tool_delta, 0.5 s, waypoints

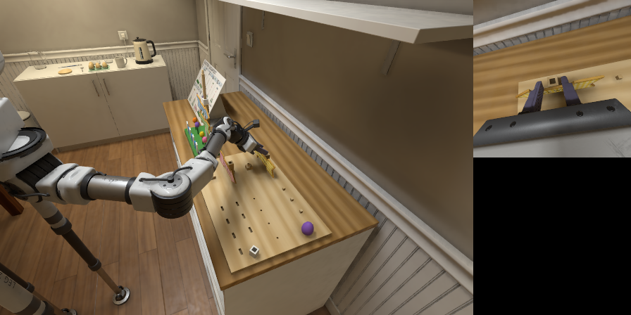R 114 572 779, 71 65 28, 37 0 -93, 36. Base. Camera 1498, 0 62 78, 100 -1 0

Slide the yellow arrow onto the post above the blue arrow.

R492499544500500500500 B500500500
